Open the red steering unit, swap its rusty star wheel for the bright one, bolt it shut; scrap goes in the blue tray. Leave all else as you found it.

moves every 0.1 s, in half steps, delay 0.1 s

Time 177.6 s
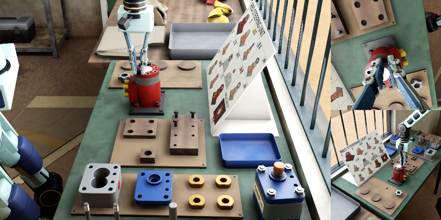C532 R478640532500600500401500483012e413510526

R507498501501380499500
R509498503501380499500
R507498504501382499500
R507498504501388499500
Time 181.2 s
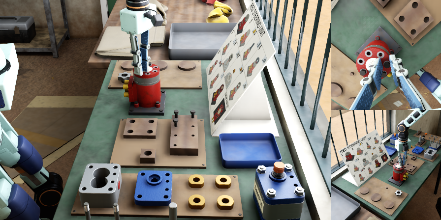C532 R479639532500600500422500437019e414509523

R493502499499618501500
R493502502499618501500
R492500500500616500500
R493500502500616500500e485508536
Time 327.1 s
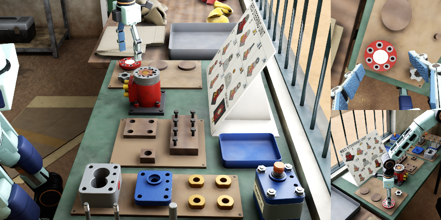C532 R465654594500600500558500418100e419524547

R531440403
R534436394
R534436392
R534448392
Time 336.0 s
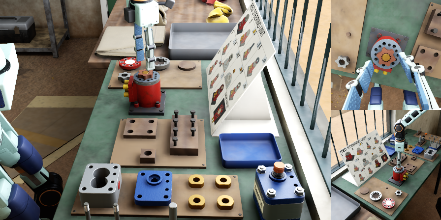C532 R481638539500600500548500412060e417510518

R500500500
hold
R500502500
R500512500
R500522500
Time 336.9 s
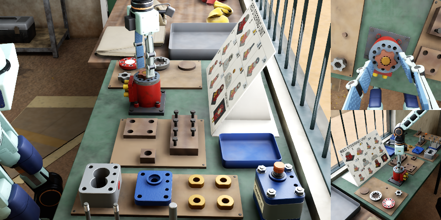C532 R481645539500600500548500412060e421513520

hold
R500502500500500500500
hold
hold
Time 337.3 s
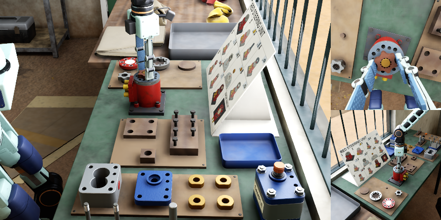C532 R481645539500600500547500412044e422513520

hold
hold
hold
R500488500
R500474500
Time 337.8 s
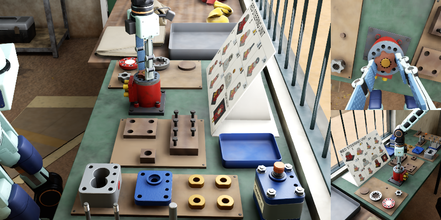C532 R481645539500600500547500412044e421513520

R500464500
R501464499
R507466493
R511470483500504500500
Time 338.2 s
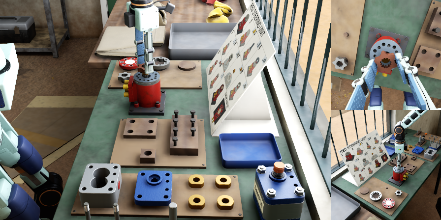C532 R482638539500600500547500412044e417510518

R524480465500508500500
R541490445500510500500
R559498421500514500500
R569502403500518500500
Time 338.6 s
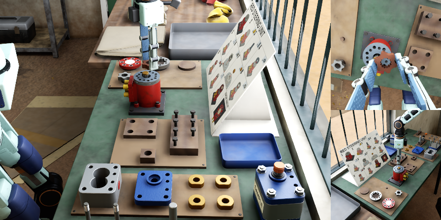C532 R488634530500600500542500409044e421511514

R575504395500520500500
R579506390500520500500
R579508393500520497500
R578508392500520497500
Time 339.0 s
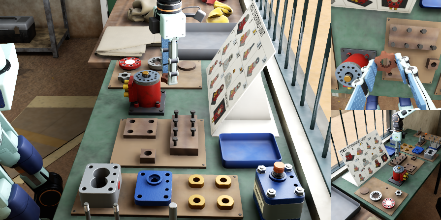C532 R505635506499600500528501404044e433519506

R576508393499520499500
R578508397499518499500
R581506411500518497500
R581506428500516497500
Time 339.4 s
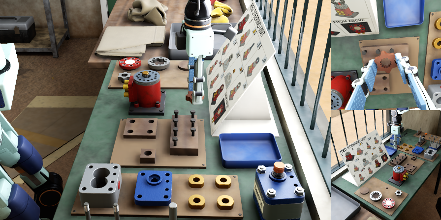C532 R522637484499600500514501401044e445532497

R586504455499514499500
R590504475499512499500
R577506488498510493500
R561504494498508487500
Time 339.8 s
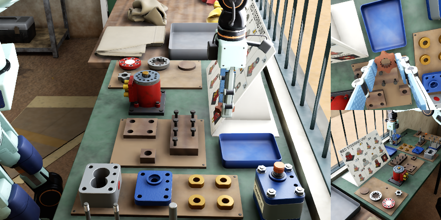C532 R540639475499600500504500400044e457553491

R541506497498504487500
R521516501498502493500
R507516501
hold
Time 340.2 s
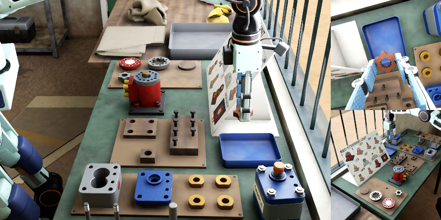C532 R547642474505600499500499400044e458557491

R500498500
hold
R500500500
R500510500
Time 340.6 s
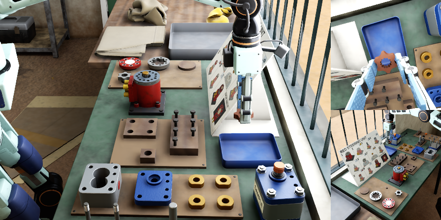C532 R547642474505600499501499400044e458557491

R500526500
R499548501500500503500
R499568501
R500578500
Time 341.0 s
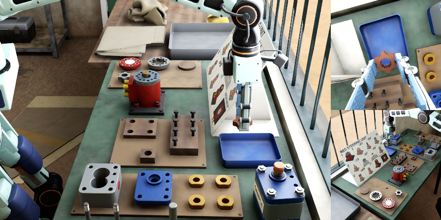C532 R547652474503600499501499400044e460562491

R500580500
R500566500
R500548500
R500530500
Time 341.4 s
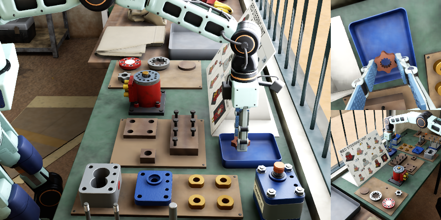C532 R547666474503600499501499400044e462569490

R501522499
R501512499501500499500
hold
hold
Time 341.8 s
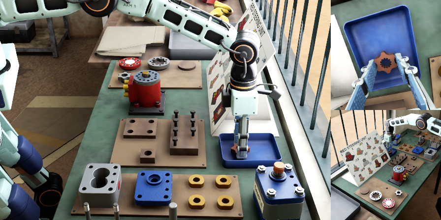C532 R547670474504600500501500400044e462571490

hold
R500500500500500500510
R500500500500500500509
hold
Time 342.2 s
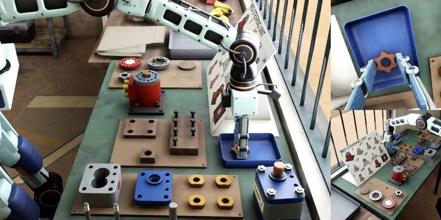C532 R547670474504600500501500400053e462571490

hold
hold
R499488501
R499468501499500501500
R500436500
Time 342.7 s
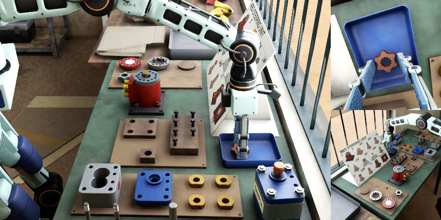C532 R547667474504600499501499400053e462569490

R500412500500500500507
R492406500500500503500
R482418502502498507500
R465442505502496507500
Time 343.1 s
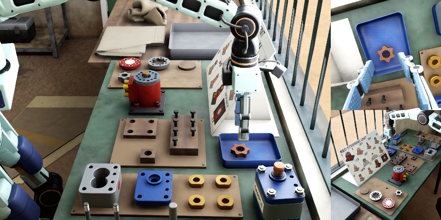C532 R546650474503600499501499400060e459559491

R442462509502496504500e467414524
R419476522500494503500e453394532
R402484534499490501500e440388531
R403488557499488501500e436402536
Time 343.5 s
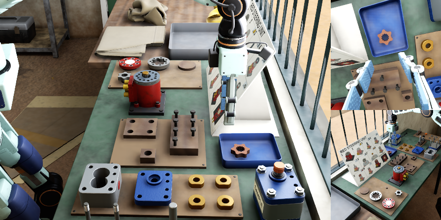C532 R532642478501600500505500400060e449537496

R413488577500488503500e442424541
R421486598500486503500e445438547
R425486608500484503500
R425486611500484503500
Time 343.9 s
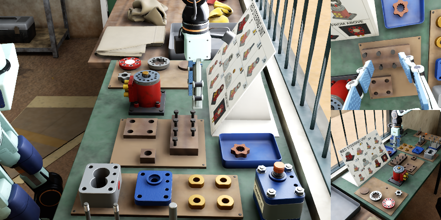C532 R513639495501600500515500401060e436522506

R424484615500486503500
R424486613500486503500
R425490611501486501500
R425494614501486501500
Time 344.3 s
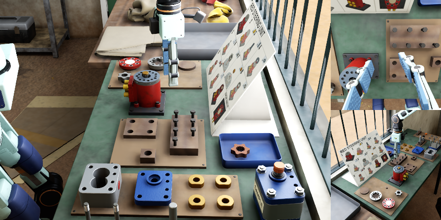C532 R495636524501600500527500404060e423513515

R425496611500484503500
R424500615500484503500
R425502614500486503500
R431516605501486501500
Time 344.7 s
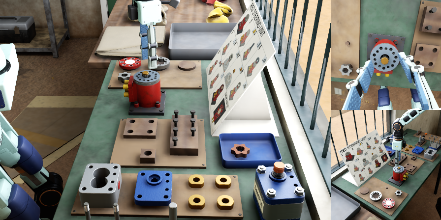C532 R478635549500600500538500408060e415510523

R439534591500488500500
R444556585501488501500
R450574579501490501500
R457576566501492501500
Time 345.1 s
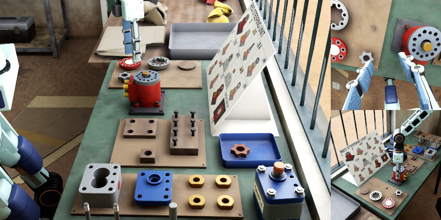C532 R467644565500600500545500411060e415513532

R463564553501494499500
R480544533501496499500
R489534517
R497520506
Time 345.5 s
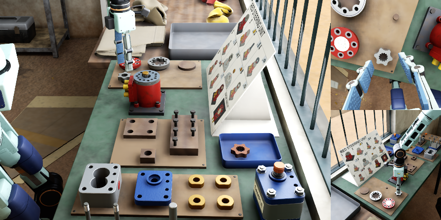C532 R461657575500600499549499413060e418519540

hold
R500500500
hold
hold
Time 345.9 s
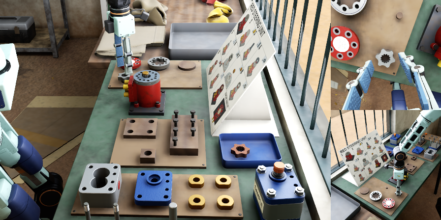C532 R460659576500600500549500413060e418519541

R499508501
R497520500500498500500
R497528500
R499530499
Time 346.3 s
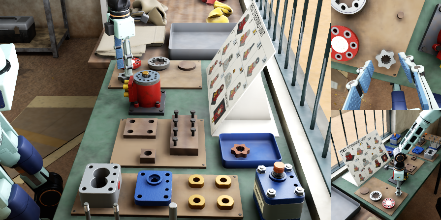C532 R460663576500600500550500413060e420521542

R500524500
R501516501500500500473
R499510501
hold
